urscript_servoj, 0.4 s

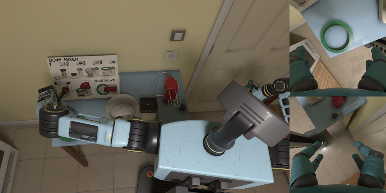R joints 8 51 -2 113 75 -93 44, 436 -281 314, 14 40 -91, 94 -34 0, 79, tips 18 -48 131, 19 48 131, -19 48 131, -19 -48 131. L joints 16 96 -61 70 116 -51 43, 275 667 196, 0 0 -100, -24 -97 0, 112, tips 18 84 120, 19 -82 122, -19 -82 122, -19 82 122. Torso joints 943. Base. Camera -142 207 1244, 49 2 -87, 12 -99 4
servoj([0.1440, 0.8973, -0.0419, 1.9686, 1.3097, -1.6259, 0.7696]) # right
rq_move(75) # right
set_thumb([0.018, -0.048, 0.131]) # right
set_index([0.019, 0.048, 0.131]) # right
set_middle([-0.019, 0.048, 0.131]) # right
set_ring([-0.019, -0.048, 0.131]) # right
servoj([0.2713, 1.6757, -1.0597, 1.2210, 2.0193, -0.8902, 0.7511]) # left
rq_move(0) # left
set_thumb([0.018, 0.084, 0.120]) # left
set_index([0.019, -0.082, 0.122]) # left
set_middle([-0.019, -0.082, 0.122]) # left
set_ring([-0.019, 0.082, 0.122]) # left
set_torso([0.943])
set_base([0.000, 0.000, 0.0000])

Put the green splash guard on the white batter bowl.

servoj([0.1449, 0.8974, -0.0430, 1.9689, 1.3087, -1.6264, 0.7704]) # right
rq_move(73) # right
set_thumb([0.018, -0.047, 0.131]) # right
servoj([0.2711, 1.6724, -1.0620, 1.1903, 2.0332, -0.9052, 0.7283]) # left
rq_move(1) # left
set_thumb([0.018, 0.094, 0.113]) # left
set_index([0.019, -0.094, 0.113]) # left
set_middle([-0.019, -0.094, 0.113]) # left
set_ring([-0.019, 0.094, 0.112]) # left
set_base([0.000, 0.000, 0.0003])
